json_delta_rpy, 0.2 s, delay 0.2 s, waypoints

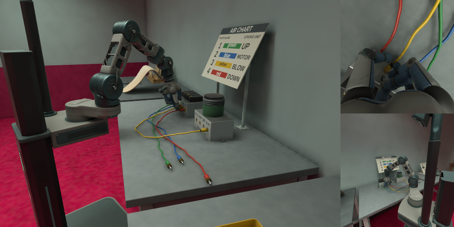R 561 -124 50, 20 -10 -97, 45 89 0, 10, tips 0 -31 155, -16 0 127, 0 -2 147, 23 0 96. Base. Camera -270 -1094 420, 60 74 -31, 77 -63 -1

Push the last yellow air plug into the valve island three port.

{"arm": {"position": {"x": -2.5, "y": 0.2, "z": 6.0}, "rotation": {"roll": 0.0, "pitch": 0.1, "yaw": -0.1}, "grip": 0.07, "thumb": {"thumb_x": 0.0, "thumb_y": -3.0, "thumb_z": 2.0}, "index": {"index_x": -2.5, "index_y": 0.0, "index_z": -2.9}, "middle": {"middle_x": 0.0, "middle_y": -2.3, "middle_z": -0.6}, "ring": {"ring_x": 0.9, "ring_y": 0.0, "ring_z": 2.0}}, "base": {"forward": 0.3, "left": 0.0, "turn_left": 0.0}}
